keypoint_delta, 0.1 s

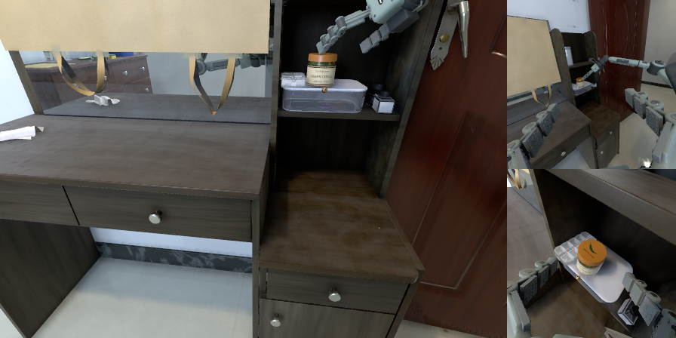R 195 33 616, -37 60 71, 89 0 46, 116. L -206 -88 147, 73 7 68, 69 -11 -72, 116. Camera 1014, 0 48 88, 100 0 0

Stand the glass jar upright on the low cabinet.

R498503504500500500500500500 L500500500
